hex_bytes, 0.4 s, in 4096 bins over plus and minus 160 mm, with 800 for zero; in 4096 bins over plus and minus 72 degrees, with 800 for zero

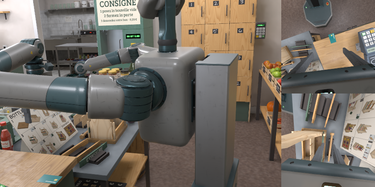R -352 541 1578, 0 100 0, -96 0 29, 34. L -408 364 1040, 0 100 0, -42 0 -91, 128. Base. Camera 724, -1 28 96, 100 5 0

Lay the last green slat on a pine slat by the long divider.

C9687788A7FB7FB84FBC17FF805802800800800000800800800
